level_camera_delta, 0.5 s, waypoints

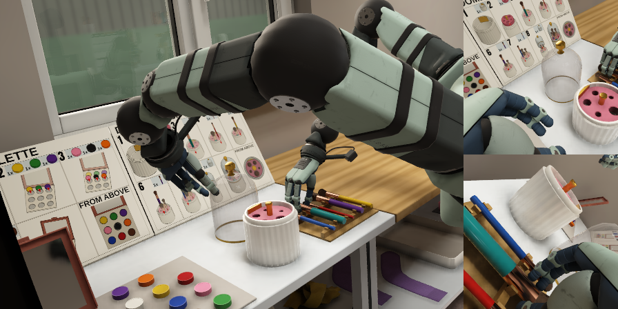R 118 436 991, -12 99 -8, -75 -14 -65, 22, tips 12 22 105, 20 57 105, 5 57 105, -8 33 55. L -72 267 724, 59 80 9, 42 -21 -88, 22, tips 13 -22 105, 20 -57 105, 5 -57 105, -9 -34 56. Base. Camera 469, -3 28 96, 99 12 0

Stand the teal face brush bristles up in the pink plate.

R500500500500500500479t500506500i500493500m500495500r500500500 L500500500500500500499t500500500i500500500m500501500r501500500 B500500500
